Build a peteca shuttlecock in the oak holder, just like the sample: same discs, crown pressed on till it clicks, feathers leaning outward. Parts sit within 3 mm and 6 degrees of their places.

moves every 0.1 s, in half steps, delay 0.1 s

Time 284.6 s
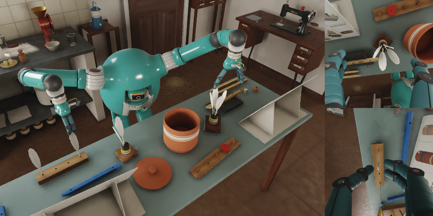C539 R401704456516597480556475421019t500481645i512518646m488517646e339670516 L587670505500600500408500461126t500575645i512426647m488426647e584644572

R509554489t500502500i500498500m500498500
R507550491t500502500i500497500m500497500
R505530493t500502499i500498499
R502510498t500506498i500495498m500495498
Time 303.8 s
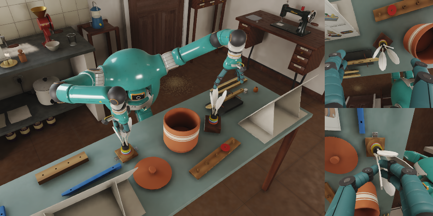C539 R462698454497598522437482575000t500492645i512507646m488507646e397659470 L587670505500600500408500461126t500575645i512426647m488426647e584644572

hold
R496502500
R494504501500500502500
R494504501
R496506500
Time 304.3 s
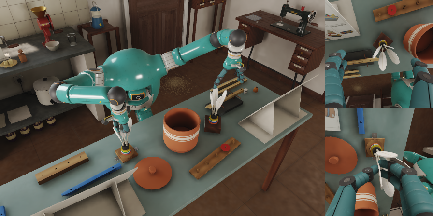C539 R461698454497598522437481575000t500492645i512507646m488507646e396659470 L587670505500600500408500461126t500575645i512426647m488426647e584644572

R502506500500500504500
R508506499501500508500
R508504499
hold
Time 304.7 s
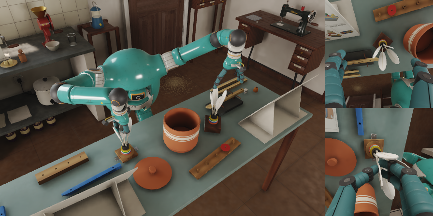C539 R461700454494597522437479575000t500492645i512507646m488507646e398659469 L587670505500600500408500461126t500575645i512426647m488426647e584644572

hold
R512504499501500512500
R526508497502498522500
R528512497502498520500e560494496
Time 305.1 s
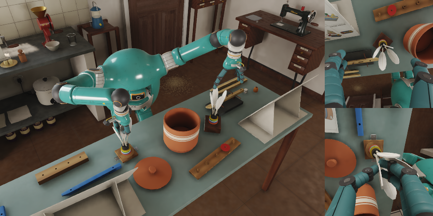C539 R462700453490597523438476575000t500492645i512507646m488507646e401659469 L587670505500600500408500461126t500575645i512426647m488426647e584644572

R518514498501500514500i500493497e538490502
R506514501499500508500e520492502
R500514500e506496501
Re500494502
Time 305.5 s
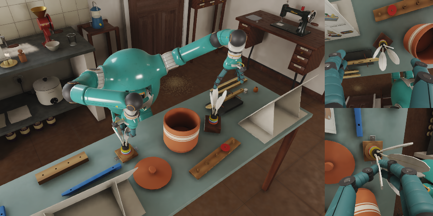C539 R466703453479595524441468574000t500492645i512507646m488507646e411658469 L587670505500600500408500461126t500575645i512426647m488426647e584644572

hold
hold
hold
Rt500507498i500495498m500494498
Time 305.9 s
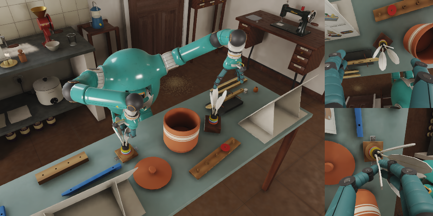C539 R466704453478595523441469574000t500492645i512507646m488507646e411657469 L587670505500600500408500461126t500575645i512426647m488426647e584643572

Rt500502499i500498499m500498499
Rt500499500i500501500m500501500
Rt500498500i500502500m500502500
Rt500497500i500503500m500503500
Rt500496500i500504500m500504500
Rt500495500i500506500m500505500
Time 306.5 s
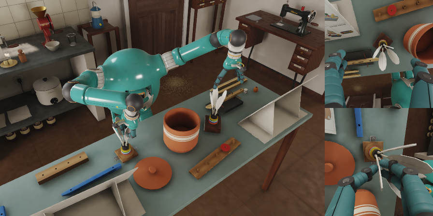C539 R466704453478595523441468574003t500489645i512509646m488509646e411657469 L587670505500600500408500461126t500575645i512426647m488426647e584644572

Rm500505500
Rt500497500
hold
hold
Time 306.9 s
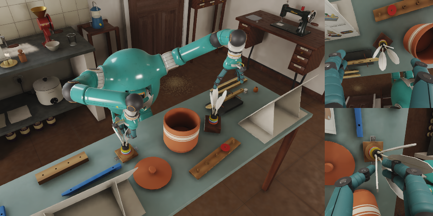C539 R466704453478595523441469574013t500485645i512514646m488514646e411657469 L587670505500600500408500461126t500575645i512426647m488426647e584643572

hold
R506474495
R511446489t500495500i500505500m500505500e523476512
R513430487t500487500i500514500m500513500e534462519
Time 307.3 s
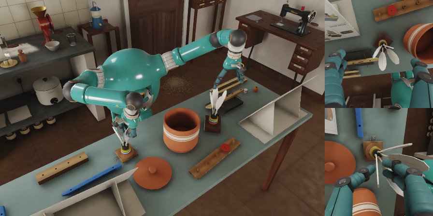C539 R467702452478595523441469574014t500484645i512514646m488515646e412657469 L587670505500600500408500461126t500575645i512426647m488426647e584644572

R507428485t500485500i500515500m500515500e533450527
R484434481496500496500e503454526
R457444476489500491500e462464520
R431454473483500486500e423474517
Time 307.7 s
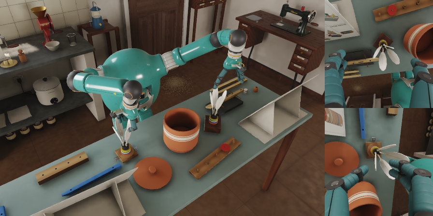C539 R466685448481596521440472575043t500469645i512529646m488529646e416647474 L588670505500600500408500461126t500575645i512426647m488426647e584643573

R423458475480502482500e403482519
R430462479480502484500
R440460480483502486500
R435458474487500489500
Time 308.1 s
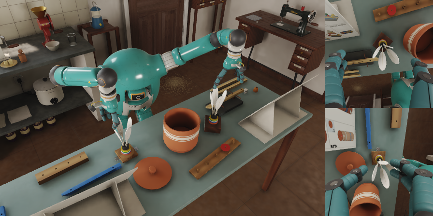C539 R452677443492599508439488578045t500468645i512530646m488530646e398643478 L587670505500600500408500461126t500575645i512426647m488426647e584643573

R427452469491498491500
R433458472493498495500e471494515
R450466479496498496500e481490516
R475480488e495492509
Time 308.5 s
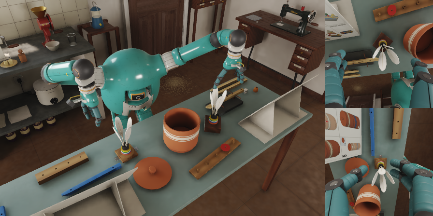C539 R436667437500600500438499578045t500468645i512530646m488530646e388643481 L587670505500600500408500461126t500575645i512426647m488426647e584644572

hold
R500502498
hold
hold
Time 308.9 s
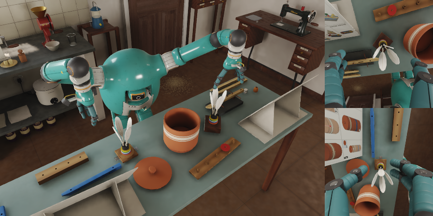C539 R434665436500600500437500578045t500468645i512530646m488530646e388642482 L587670505500600500408500461126t500575645i512426647m488426647e584644572

hold
hold
hold
hold
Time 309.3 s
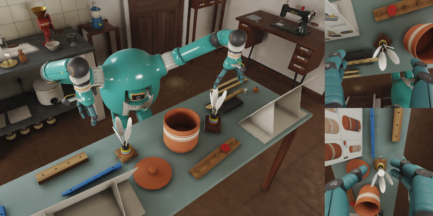C539 R434665436500600500437500578045t500468645i512530646m488530646e388642482 L587670505500600500408500461126t500575645i512426647m488426647e584644572

hold
hold
